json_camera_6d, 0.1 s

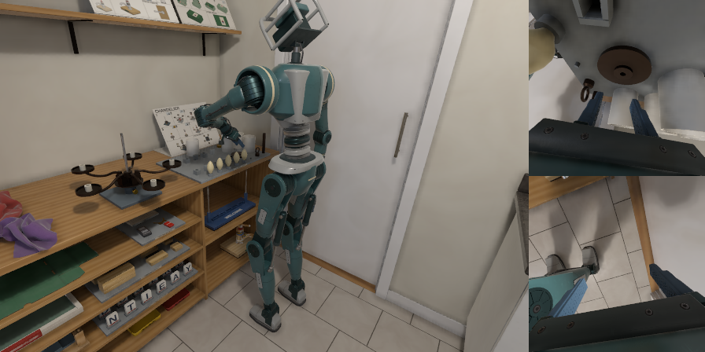R 269 238 1812, -5 91 41, 66 -28 69, 110. L -151 -193 1745, 45 50 74, -69 -32 65, 48. Base. Camera 1421, 5 -91 -41
{"right": {"position": [0.269, 0.238, 1.812], "rotation": [-0.746, -0.304, 0.592, 0.664, -0.278, 0.694], "gripper": 0.110}, "left": {"position": [-0.151, -0.193, 1.745], "rotation": [-0.560, 0.803, -0.201, -0.693, -0.321, 0.646], "gripper": 0.048}, "base": [0.000, 0.000, 0.000]}

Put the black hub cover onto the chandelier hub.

{"right": {"position": [0.269, 0.238, 1.812], "rotation": [-0.746, -0.304, 0.592, 0.664, -0.278, 0.694], "gripper": 0.110}, "left": {"position": [-0.151, -0.192, 1.744], "rotation": [-0.561, 0.802, -0.204, -0.694, -0.322, 0.644], "gripper": 0.048}, "base": [0.000, 0.000, 0.000]}
